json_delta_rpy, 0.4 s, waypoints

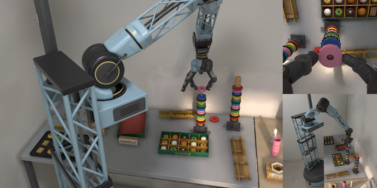R 700 155 1071, 3 -3 -100, -69 73 -4, 44, tips 0 -34 175, 30 98 175, 0 33 178, -30 95 177. Base. Camera -409 -1048 2009, 44 74 -51, 84 -54 -6

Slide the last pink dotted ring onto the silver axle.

{"arm": {"position": {"x": 0.5, "y": -0.5, "z": -27.1}, "rotation": {"roll": 0.0, "pitch": -0.1, "yaw": 0.0}, "grip": 0.19, "thumb": {"thumb_x": 0.0, "thumb_y": 6.9, "thumb_z": -1.8}, "index": {"index_x": 0.0, "index_y": -0.3, "index_z": 0.2}, "middle": {"middle_x": 0.0, "middle_y": -11.6, "middle_z": -2.5}, "ring": {"ring_x": 0.0, "ring_y": -0.4, "ring_z": 0.2}}}
